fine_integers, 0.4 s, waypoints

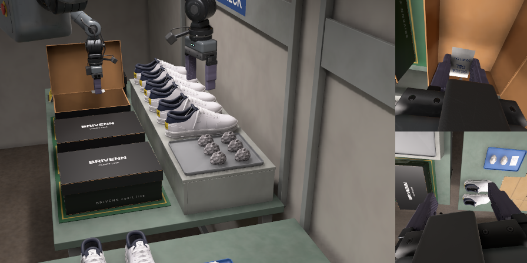R 331 -489 521, 0 0 -100, 0 -100 0, 94. L 370 483 185, 0 0 -100, 27 96 0, 37. Base. Camera -411 -1692 1004, 47 78 -42, 85 -52 0
33123,-48907,52130,-31412,10,-1,9400,37043,48281,18546,-4241,-31098,-14,3660,0,0,0

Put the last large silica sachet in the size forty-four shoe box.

33111,-48928,52150,-31418,9,-1,9400,36124,49934,7093,-4257,-31124,-25,3378,-4,-7,1
